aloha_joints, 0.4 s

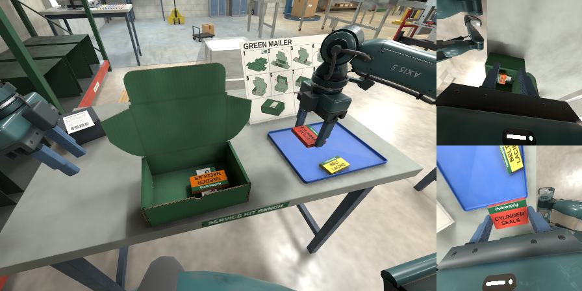R joints 95 66 -86 102 -86 99 -56, 441 -347 939, -1 -1 -100, -100 -4 1, 73. L joints 92 57 -77 108 -72 88 -36, 432 190 978, 1 -34 -94, 100 1 0, 40. Torso joints 313. Base. Camera 111 -20 1248, 73 -18 -66, -24 -97 0
[1.608, 0.990, -1.338, 1.884, -1.264, 1.533, -0.627, 0.37, 1.662, 1.157, -1.499, 1.785, -1.504, 1.727, -0.979, 0.66, 0.313, 0.000, 0.000, 0.000]

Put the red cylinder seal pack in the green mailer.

[1.609, 0.990, -1.338, 1.884, -1.264, 1.534, -0.627, 0.37, 1.684, 0.955, -1.518, 1.914, -1.457, 1.689, -0.632, 0.62, 0.312, 0.000, 0.000, 0.000]
